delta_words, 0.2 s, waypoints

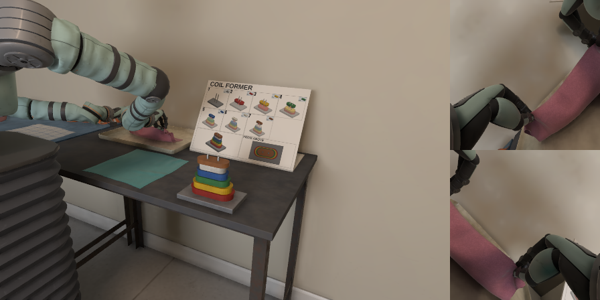R -244 329 1185, 28 77 57, 34 -64 69, 0, tips 13 27 104, 18 37 104, 5 38 105. L -404 336 1255, 28 77 57, -34 64 -69, 0, tips 13 -36 103, 14 -45 104, 4 -45 104. Base. Camera 407, 1 34 94, 100 -3 0

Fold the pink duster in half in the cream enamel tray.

R left 10 down 30 near 30 tipnear 5 tipleft 3t503524490i497487493m499493496 L left 10 down 30 near 30 tipnear 6 tipleft 3t502481491i502513494m500505497 B500501500
